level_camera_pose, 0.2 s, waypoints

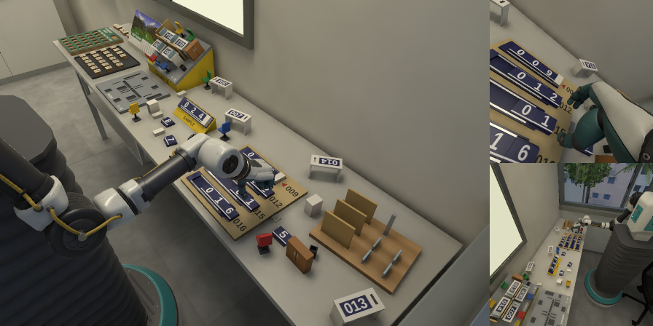R 19 659 609, 3 100 3, 79 -5 61, 54, tips 15 12 124, 23 81 126, 6 81 126, -10 41 65, -21 39 59. Base. Camera 754, -1 68 74, 100 1 0
R505665402503600503579495561054t500500500i500500500m500500500r500500500l500500500 B500500500

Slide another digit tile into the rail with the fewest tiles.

R512659394502600502579497562054
